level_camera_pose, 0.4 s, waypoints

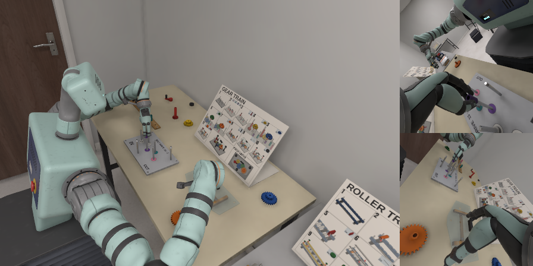R 48 680 599, 0 100 0, 2 0 100, 81, tips 13 -10 103, 18 89 104, 3 90 105. L -194 697 934, 3 100 -4, -38 5 92, 7, tips 13 -29 104, 20 -49 105, 6 -49 105. Base. Camera 807, 4 59 81, 100 -7 0
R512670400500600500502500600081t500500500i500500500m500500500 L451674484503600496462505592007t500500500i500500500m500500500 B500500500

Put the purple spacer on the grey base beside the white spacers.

R512670400500600500501500600081 L452675484505600495462507592000t501490497i499505498m500505498
